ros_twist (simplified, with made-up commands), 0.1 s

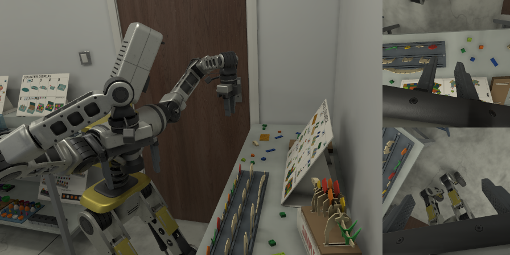R 339 -261 297, 0 0 -100, -41 -91 0, 110. L 280 343 265, 0 0 -100, 0 100 0, 29. Base. Camera 865 -711 651, -56 75 -34, 82 57 -10

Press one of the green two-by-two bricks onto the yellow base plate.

right_twist: {linear: {x: 0.000, y: 0.000, z: 0.000}, angular: {x: 0.00, y: 0.00, z: 0.00}}
right_gripper: {position: 0.110}
left_twist: {linear: {x: -0.002, y: 0.004, z: 0.000}, angular: {x: 0.00, y: 0.00, z: 0.00}}
left_gripper: {position: 0.029}
cmd_vel: {linear: {x: 0.028, y: 0.004}, angular: {z: -0.27}}
